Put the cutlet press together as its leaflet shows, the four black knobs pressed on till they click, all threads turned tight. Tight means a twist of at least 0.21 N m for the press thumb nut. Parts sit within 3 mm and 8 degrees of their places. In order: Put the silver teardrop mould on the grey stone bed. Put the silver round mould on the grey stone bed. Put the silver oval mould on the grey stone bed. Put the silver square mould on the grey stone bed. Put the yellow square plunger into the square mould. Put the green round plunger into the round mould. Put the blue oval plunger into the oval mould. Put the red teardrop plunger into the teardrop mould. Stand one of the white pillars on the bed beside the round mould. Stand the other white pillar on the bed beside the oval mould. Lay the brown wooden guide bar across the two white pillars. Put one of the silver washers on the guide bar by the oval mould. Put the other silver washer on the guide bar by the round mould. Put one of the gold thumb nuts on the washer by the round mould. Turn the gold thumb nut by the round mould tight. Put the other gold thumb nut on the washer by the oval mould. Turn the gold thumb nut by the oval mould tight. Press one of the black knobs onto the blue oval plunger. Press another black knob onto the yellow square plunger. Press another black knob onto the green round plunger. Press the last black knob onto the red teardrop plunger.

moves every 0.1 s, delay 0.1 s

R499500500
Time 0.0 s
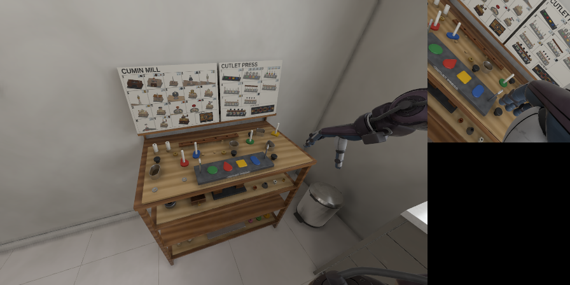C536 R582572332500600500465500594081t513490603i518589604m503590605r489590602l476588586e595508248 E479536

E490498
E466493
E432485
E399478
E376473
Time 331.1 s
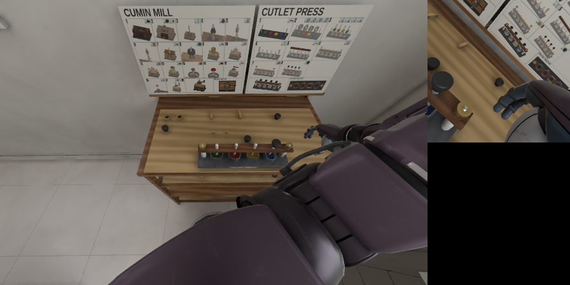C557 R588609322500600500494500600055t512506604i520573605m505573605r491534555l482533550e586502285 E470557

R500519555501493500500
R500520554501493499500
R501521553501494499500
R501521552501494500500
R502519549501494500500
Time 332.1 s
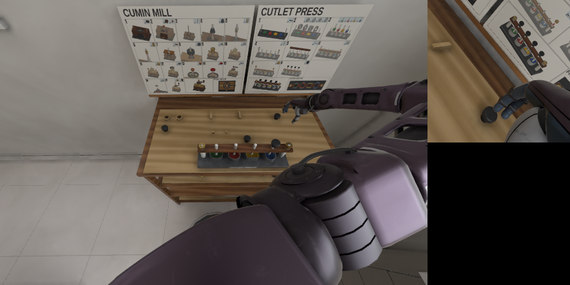C557 R589628371500600499472501596055t512506604i520573605m505574605r491534555l482533550e600549296 E470557

R499529537501495499500
R499528523501497499500
R499521511501498499500
hold
hold
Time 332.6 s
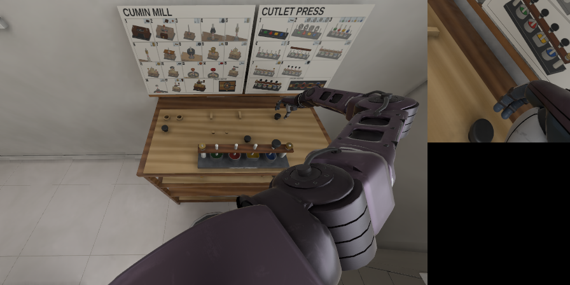C557 R590640385500600499466501594055t512506604i520573605m505574605r491534555l482533550e593564306 E470557

R499500499
hold
Rt500506500i500495500m500495500
R497504502
R495508504i500495500m500495500
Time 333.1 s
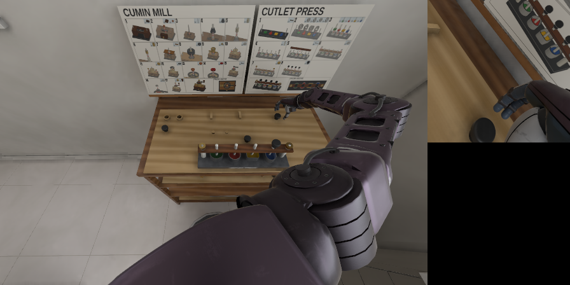C557 R590641385500600500466500594051t512508604i520571605m505571605r491534555l482533550e593565306 E470557

R495512504t500505500i500495500m500495500
R497513502t500504500i500495500m500495500
R499509500t500504500i500495500m500495500
Rt500504500i500495500m500495500
Rt500504500i500495500m500495500
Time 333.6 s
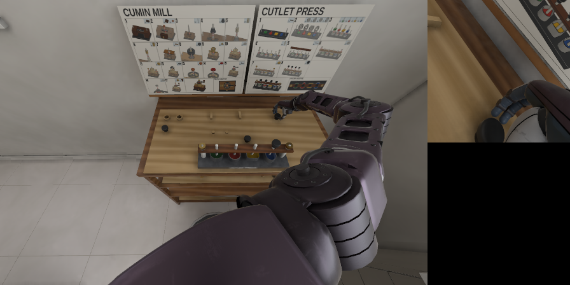C557 R589646386500600500466500594038t512514604i520564605m505564605r491534555l482533550e590569308 E470557

Rt500504500i500495500m500495500
Rt500504500i500495500m500495500
Rt500504500i500495500m500495500
Rt501500500i499499500m501500500
Rt501511497i499495498m500496498r500500499
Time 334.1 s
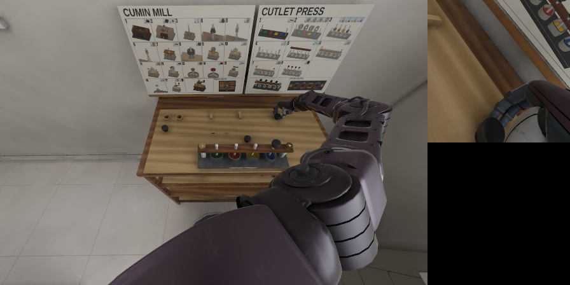C557 R589646387500600500466500594028t512517605i521559606m505558606r491534555l482533550e590569308 E470557

Rt502523493i498490497m500491496r500500497l501500498
Rt503530489i498485495m499486494
Rt503528490
Rt503528490i498484495r500500498l501500498
Rr500500498
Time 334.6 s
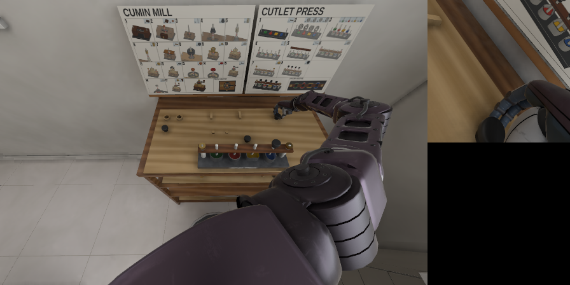C557 R589646386500600500466500594025t513520604i520558605m505557605r492534553l482533548e590569308 E470557

Rm500486495r500500498l500500498
hold
R499499498r500500498l500500498
hold
hold
R498499499r500501498l500501499
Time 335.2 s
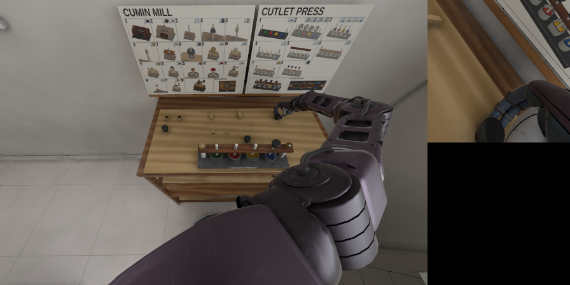C557 R589646386500600500466500594025t513520604i520558605m505557605r492534549l482533545e590569308 E470557

R498494499
R497484498500499500500
R494475492500497500500
R487470483500492500500
R480470474500488500500i498485496r500501499l500501499
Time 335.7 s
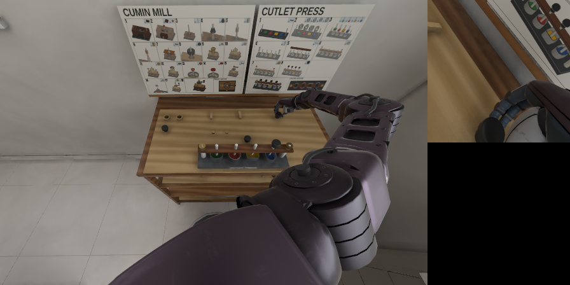C557 R588640384500600500464500593025t513520604i520558605m505557605r492535548l482534544e594562304 E470557

R475473467500484500500
R472476464500482500500
R470479461500481501500
R470480460499481501500
R470481459499480500500
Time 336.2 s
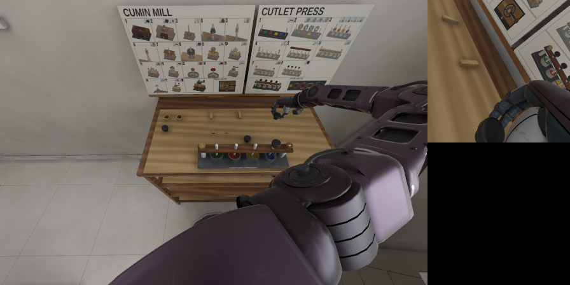C557 R576628368500600501440500580025t513520604i520558605m505557605r492535547l482535543e601547295 E470557

R469481460499480500500
R469481460499480500500
R469481460499480501500
R469480460500479501500
R468481460500479501500
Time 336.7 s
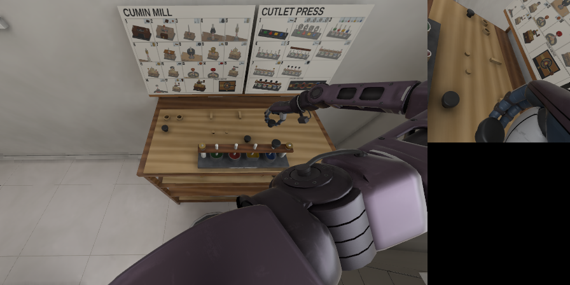C557 R561619349501600500417500556025t513520604i520558605m505557605r492535547l482535543e604537286 E470557

R469482460499480500500
R469485461499481500500
R470490462499481500500
R475498468499483501500
R482508477499488501500
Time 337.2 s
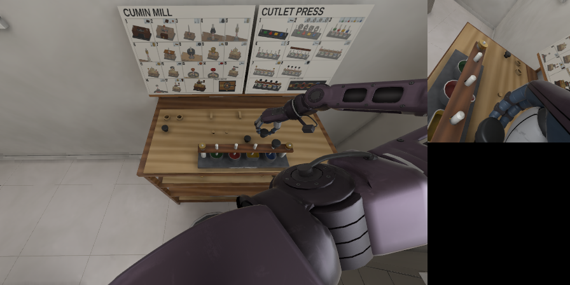C557 R549612332501600501404501529025t513520604i520558605m505557605r492535547l482535543e604533282 E470557

R489512487500493500500
R494508495500497500500
hold
hold
hold
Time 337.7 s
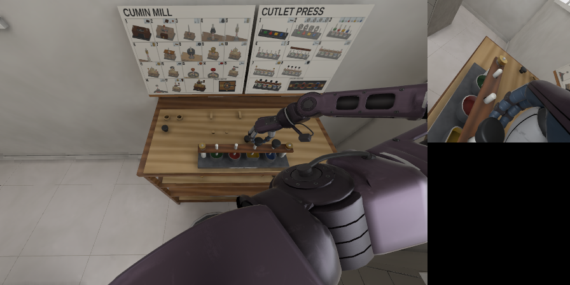C557 R544615325500600500402500518025t513520604i520558605m505557605r492535547l482535543e604534283 E470557

hold
R499500500
R499501501
hold
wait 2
R497505501
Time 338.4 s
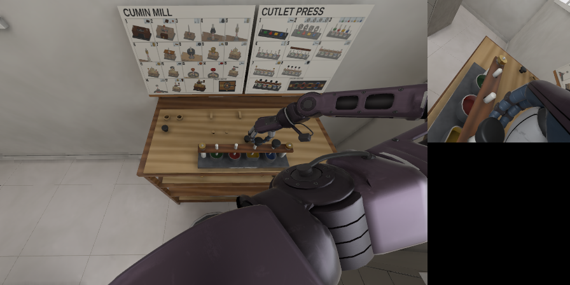C557 R544615326500600500402500518025t513520604i520558605m505557605r492535547l482535543e604535284 E470557

R496510502
R496514502
R498514501
R499515500
R499514499
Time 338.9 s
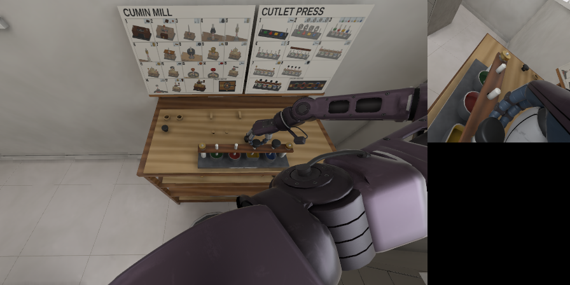C557 R543620327500600500402500518025t513520604i520558605m505557605r492535547l482535543e604538287 E470557

R499514499
R499511501
R499504501
R499497501
R499490500
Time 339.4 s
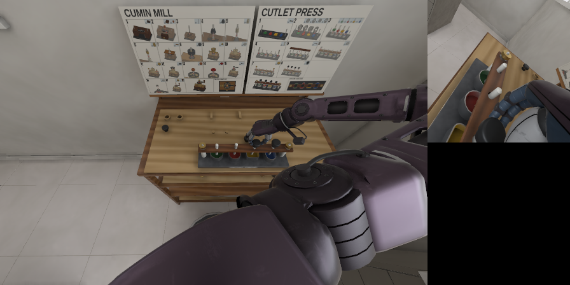C557 R543620327500600500402500518025t512519604i520557605m505556605r492535547l482535543e604538287 E470557

R499485500
R499487499
hold
hold
hold
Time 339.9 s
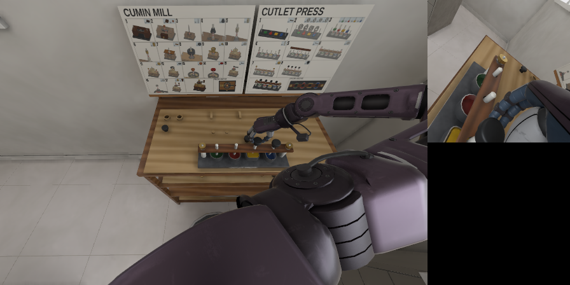C557 R543616327500600500402500518025t512519604i520557605m505557605r492535547l482535543e604536285 E470557

R498503500
R498507500
R498510499
R499510500
R499506500
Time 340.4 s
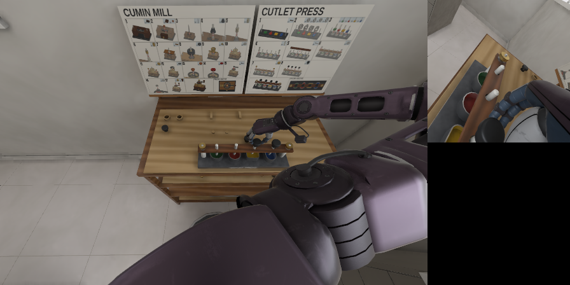C557 R543619326500600500402500518025t512519604i520557605m505557605r492535547l482535543e604537286 E470557

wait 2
Rt502522494i498489497m500489496r500501500
Rt501508499i499496499m500496499r500501500
Rt500499500i500501500m500501500r500499500
Rt500497500i500503500m500503500r500499500
Rt500496499i500505500m500505500
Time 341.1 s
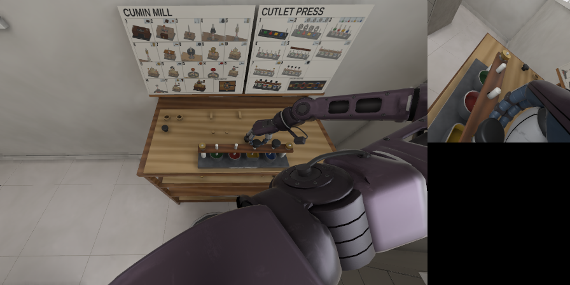C557 R543620327500600500402500518028t512517605i520559605m505558605r492535547l482535543e604537286 E470557

Rt500485499i500517499m500517499r500499503l500500502
Rt500487500i500514500m500515500l500499503
Rt500491500i500510500m500510500r500499506l501498505
Ri500502500l500499503
Rt501501500l500500503
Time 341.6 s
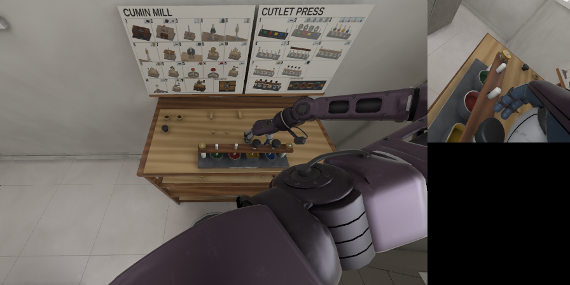C557 R543620327500600500402500518057t512504604i520574605m505574605r492534552l482533547e604537286 E470557

Rr500500502l500500501
Rr500500502l500500501
R498498500l501499502
R497489500
R493479502
R480471506500501500500
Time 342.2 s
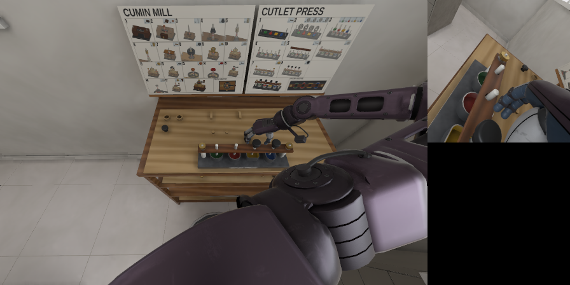C557 R543616327500600500402500518056t513505604i520574605m505574605r492534555l482532550e604536285 E470557

R466470512500502500500
R453479517499502500500
R446491520499502500500
R443502522500503500500
R444508522
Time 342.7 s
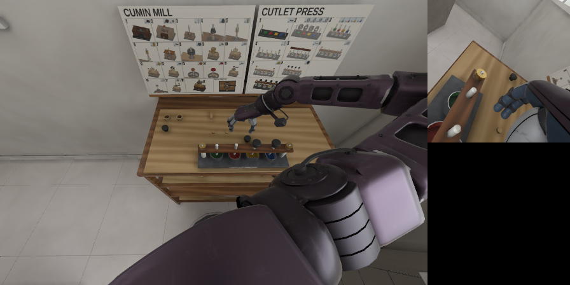C557 R522608335501600499402501521056t513505604i520574605m505573605r492534555l482532550e599548299 E470557

R444512521501503501500
R443515520500503501500
R444516520500503500500e454550532
R444517519501503500500
R445517519501503500500
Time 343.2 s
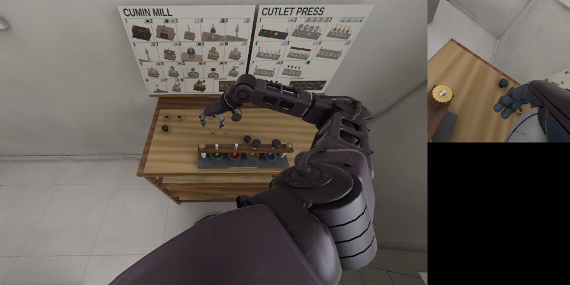C557 R495615345500600499403500526056t513505604i520574605m505573605r492534555l482532550e579577316 E470557

R445518519
R445517520501502500500
R445517519501502500500
R445517519501502500500
R446517519501502500500
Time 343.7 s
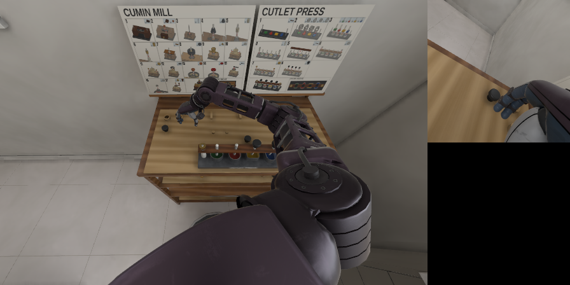C557 R468624355500600499405500530056t513505604i520574605m505573605r492534555l482532550e551588324 E470557

R447518519501502500500
R446520519501502500500
R449523518502502500500
R454526517502502500500
R468527512
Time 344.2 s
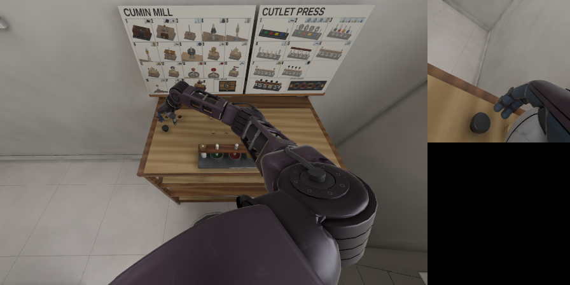C557 R446633364500600499406501533056t513505604i520574605m505573605r492534555l482532550e528590325 E470557

R481524507
R493515503
hold
hold
R500500499
